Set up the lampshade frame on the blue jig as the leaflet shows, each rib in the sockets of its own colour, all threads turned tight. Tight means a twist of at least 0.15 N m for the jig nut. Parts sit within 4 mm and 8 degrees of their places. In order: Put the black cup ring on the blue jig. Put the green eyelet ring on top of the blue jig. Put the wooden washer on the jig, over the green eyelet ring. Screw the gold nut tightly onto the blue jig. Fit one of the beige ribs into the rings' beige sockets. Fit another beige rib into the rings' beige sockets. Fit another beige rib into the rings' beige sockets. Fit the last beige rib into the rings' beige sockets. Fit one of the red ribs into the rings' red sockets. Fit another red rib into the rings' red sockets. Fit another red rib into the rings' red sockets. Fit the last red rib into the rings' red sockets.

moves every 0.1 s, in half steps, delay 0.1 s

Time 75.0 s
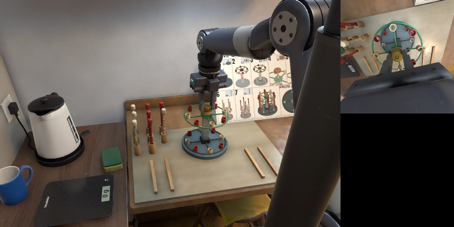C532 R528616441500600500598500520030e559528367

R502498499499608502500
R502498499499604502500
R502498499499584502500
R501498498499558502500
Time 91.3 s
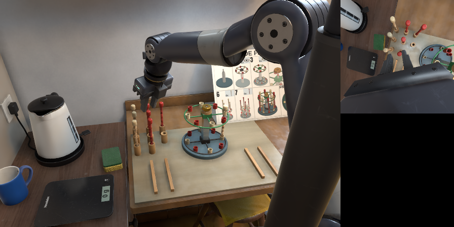C532 R479608432477593528576500564027e546527356

R465520491498490499500
R485514495500494500500
R498506499
R502504499
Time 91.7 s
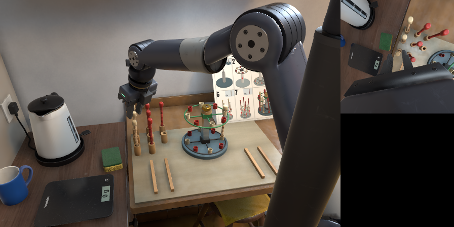C532 R467613429476594524570499571027e540530359

R502500499
hold
hold
hold
R501514498
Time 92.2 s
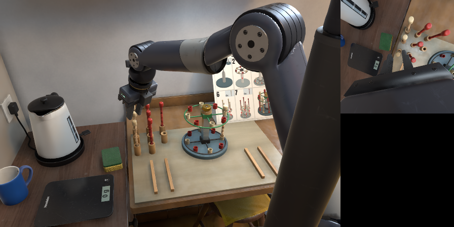C532 R467614429476594524570499572027e540531359

R501528498
R501532498498500499500
R502526499
R502518499
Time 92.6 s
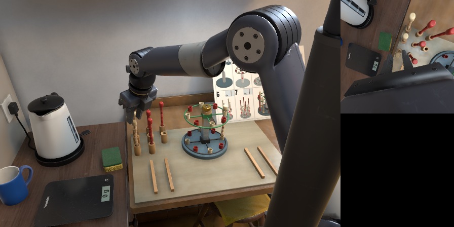C532 R467619429476594524570500572027e539532360

R502510499
R502504499
hold
hold
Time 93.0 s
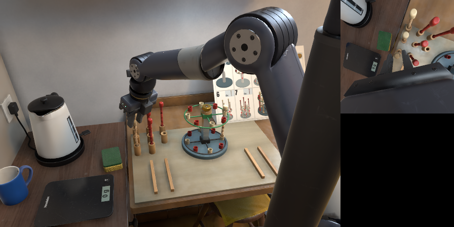C532 R467622429476594524570500572027e538532361

R501498498500500500473
hold
hold
hold
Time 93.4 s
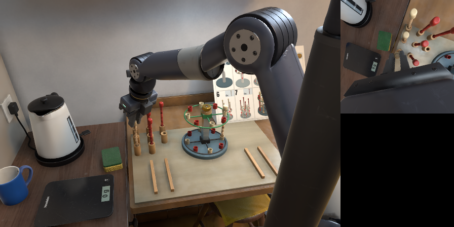C532 R467622429476594524570500572015e538532361

hold
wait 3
R502478499
R502454499
R502428499
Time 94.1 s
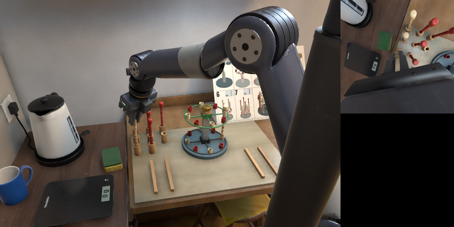C532 R467620429476594524570500572014e538532360

R504412499499504502500
R511400499499508502500
R518396497500510500500
R528402496500512500500
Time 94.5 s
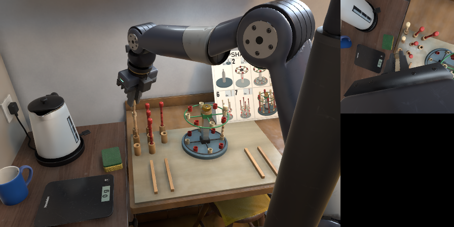C532 R468602429476594524572501569014e542529357

R543406496500514500500
R559416497500516500500
R575430495500516500500
R588450493500514500500
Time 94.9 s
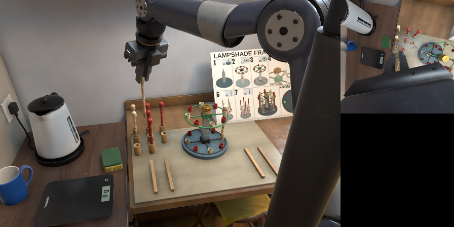C532 R478580429479594527580501560014e549524352

R598468492500512500500
R603486491499512498500
R605498492499512498500
R605506492500512500500
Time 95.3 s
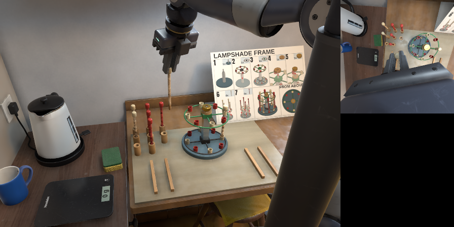C532 R499575427482594528585501553014e560519343

R605510492500512500500
R603514491500512500500
R594518493500510500500
R573522493501510498500
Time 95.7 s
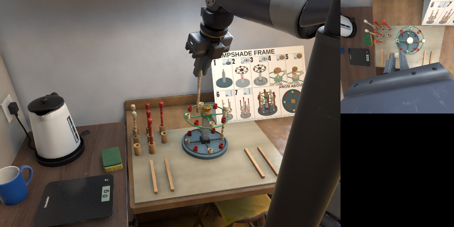C532 R519577426483594530589501546014e570516334

R549522496499508498500
R528520498
R511514499500502500500
hold
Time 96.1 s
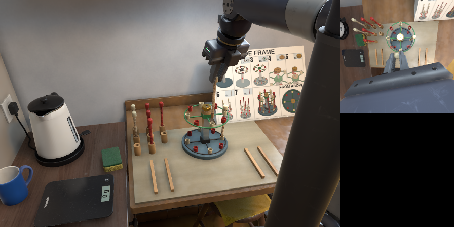C532 R531582425486594530591501541014e573515330

hold
hold
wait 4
R502516499
R502532499
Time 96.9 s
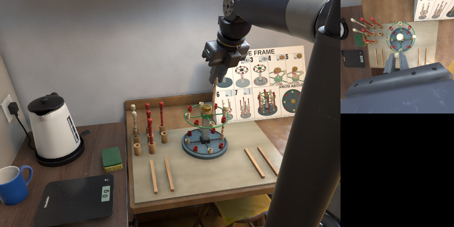C532 R531582425486594530591501541014e573515330

R502542499
R502548501
R502568501
R502588499
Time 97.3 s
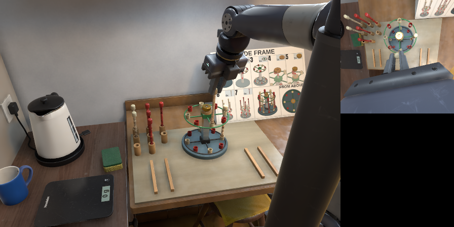C532 R531591425486594530591501541014e572515331

R502590499
R502582499
R501562498
R501544498
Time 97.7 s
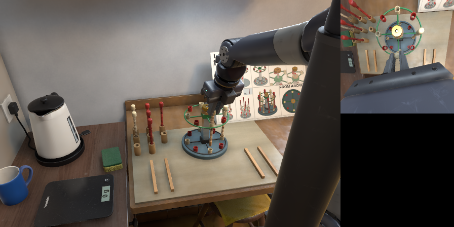C532 R531612425486594530591501541014e570516337

R502526499
R502516499
hold
hold
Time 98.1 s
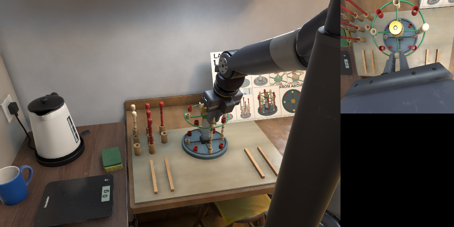C532 R531617425485594530591501541014e569517341

hold
R502502501500500500513
hold
hold
R501496498
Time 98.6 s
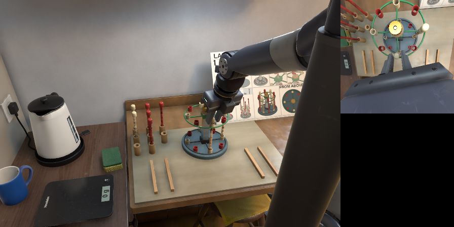C532 R531617425485594531591501541027e569517341

R501486498
R501466498
R489452501500496500500
R469446507500492500500
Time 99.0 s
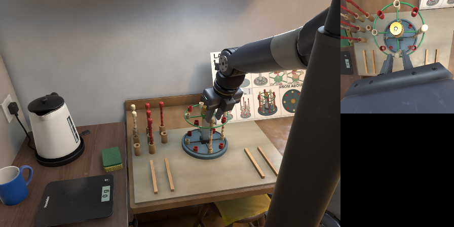C532 R531614425485594530591501541027e569517339

R443456516500488500500
R418470523500486500500
R405484525500486500500
R400494526500486500500
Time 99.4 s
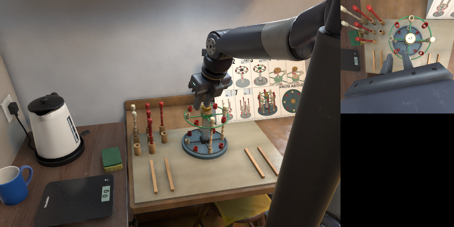C532 R519605428483594529588501548027e566517342

R400502526502488501500
R398506526502488501500
R398508526499488502500
R400510526499488502500
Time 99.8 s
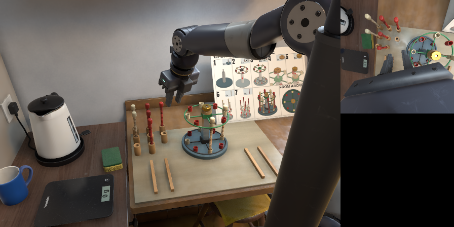C532 R496605434481594528583500556027e555522352

R405514525502486501500
R407520524502486501500
R420522522501488502500
R441524516501492502500
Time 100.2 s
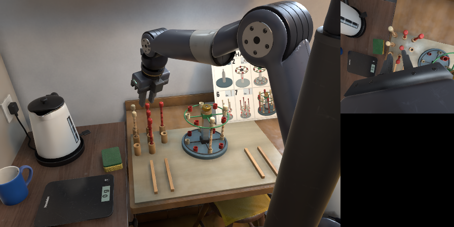C532 R474609440479594526577500564027e542531363

R466520509502494501500
R485516502
R496508501499498502500
hold
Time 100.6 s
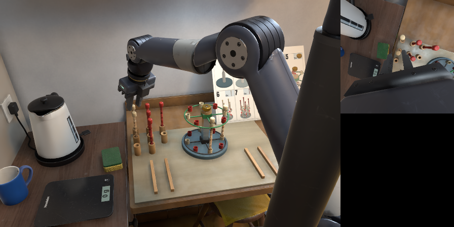C532 R465613442477594525574500568027e536537367

R502500499
hold
hold
hold
R502512499
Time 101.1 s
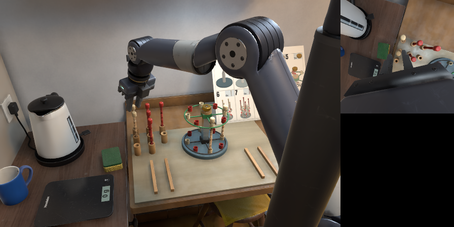C532 R465614442477594525573500568027e536537367

R504528501
R504532501
R502526501
R502516499
